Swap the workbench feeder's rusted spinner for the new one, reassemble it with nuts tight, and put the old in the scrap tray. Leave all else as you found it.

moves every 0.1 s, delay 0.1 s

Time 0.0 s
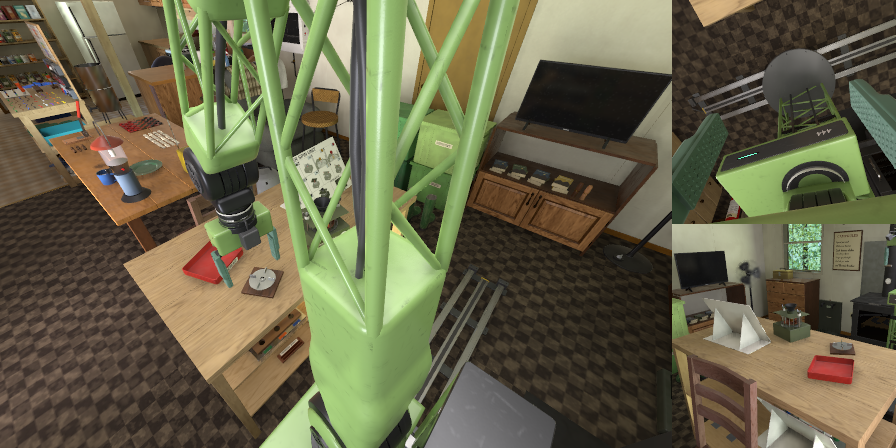C540 R454615349500600500574500567104e503462294 E451541

hold
B500501496
B500505486
B500510473
B500516460
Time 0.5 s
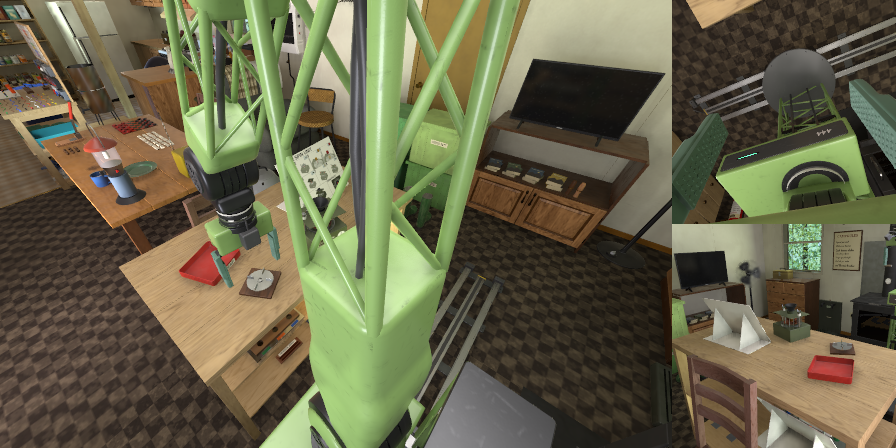C540 R454615349500600500574500567104e503462294 E451541

B499520449
B498523440
B497526433
B495527428
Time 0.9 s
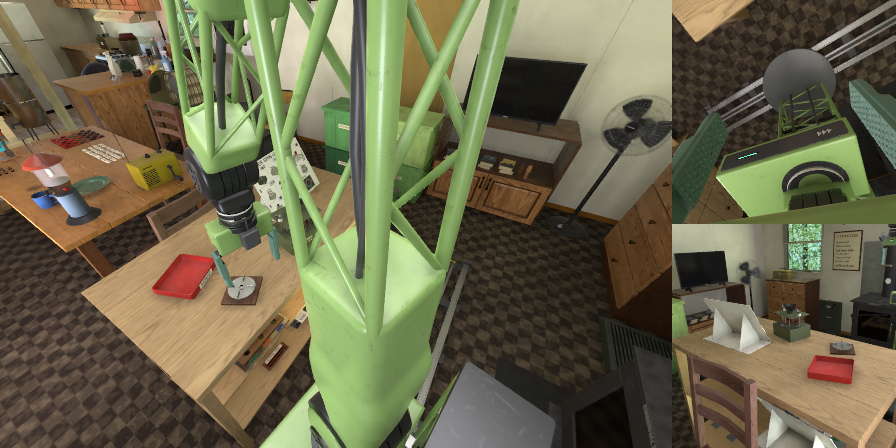C540 R454615349500600500574500567104e503462294 E451541

B494528426
B493527427
B491525431
B491522437
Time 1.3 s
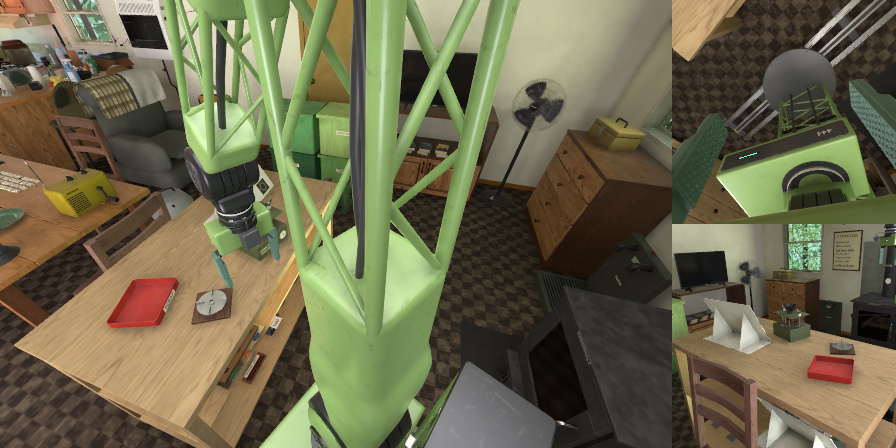C540 R454615349500600500574500567104e503462294 E451541

B491519446
B492514456
B494510468
B497506481
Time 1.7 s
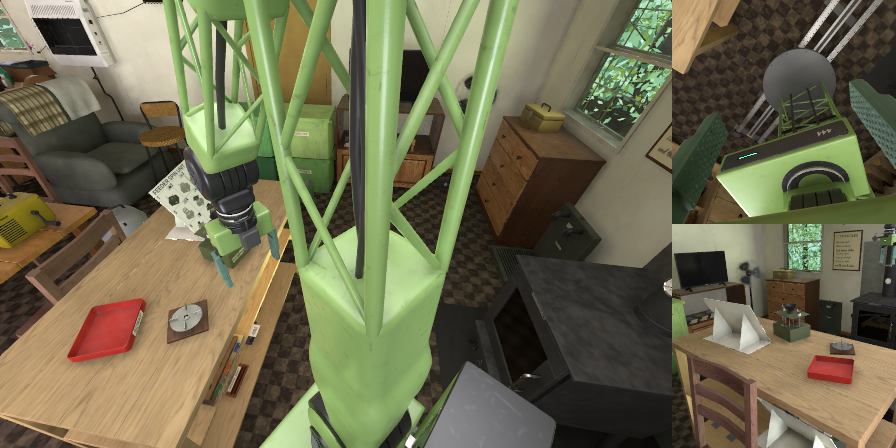C540 R454615349500600500574500567104e503462294 E451541

hold
hold
hold
hold
